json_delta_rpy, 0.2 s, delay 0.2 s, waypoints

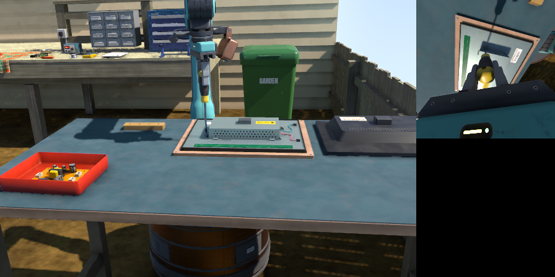R 491 69 1054, 0 1 -100, -90 -43 0, 31. Base. Camera 1706 240 1296, -93 -12 -33, -12 99 -4

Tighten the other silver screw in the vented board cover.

{"arm": {"position": {"x": -1.0, "y": -0.2, "z": -5.1}, "rotation": {"roll": -0.1, "pitch": 0.2, "yaw": -38.3}, "grip": 0.00}, "base": {"forward": -0.2, "left": 0.0, "turn_left": 0.0}}
